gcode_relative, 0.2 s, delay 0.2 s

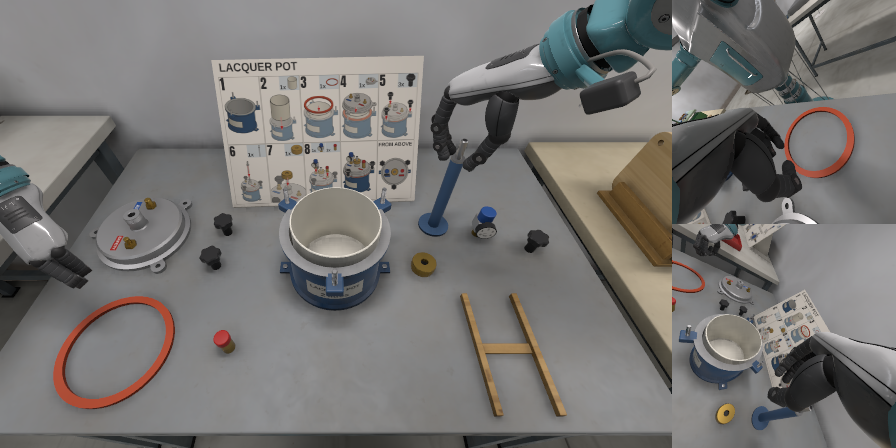R 499 -159 1033, 0 0 -100, 71 70 0, 18, tips 15 30 124, 21 63 125, 4 63 125. L 419 395 872, 0 0 -100, 61 79 0, 12, tips 17 -28 106, 17 -66 108, 6 -44 74. Base. Head 0 50. Camera 178 0 1278, 64 0 -77, 0 -100 0

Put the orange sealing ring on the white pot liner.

T1 G91 G1 X0.0 Y0.0 Z0.0 A0.0 B0.0 C0.0 S18.2
T2 G91 G1 X-2.0 Y4.1 Z-22.4 A0.1 B0.1 C-3.4 S11.9
